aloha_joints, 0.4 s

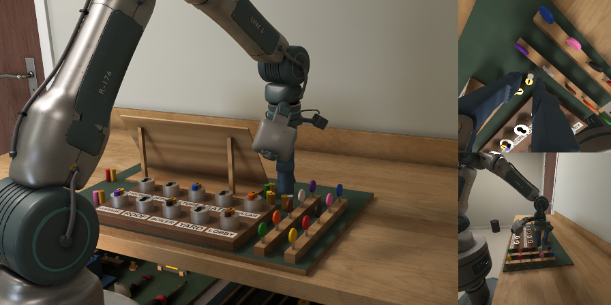R joints -8 28 101 0 51 -125, 571 72 68, 0 0 -100, -73 -68 0, 25. Torso joints 114. Camera -227 -723 498, 61 74 -30, 76 -65 -5
[-0.131, 0.487, 1.757, 0.003, 0.893, -2.189, 0.27, 0.114]

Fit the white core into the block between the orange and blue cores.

[-0.136, 0.525, 1.768, 0.003, 0.844, -2.183, 0.27, 0.114]
